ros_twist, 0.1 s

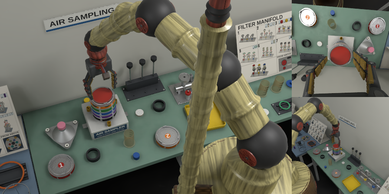R 546 479 226, 0 0 -100, -44 90 0, 94. Base. Camera -508 321 1500, 62 -1 -78, -2 -100 1

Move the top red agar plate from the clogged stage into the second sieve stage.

twist: {linear: {x: -0.001, y: 0.000, z: -0.039}, angular: {x: 0.00, y: 0.00, z: 0.00}}
gripper: {position: 0.094}
cmd_vel: {linear: {x: 0.000, y: 0.000}, angular: {z: 0.00}}
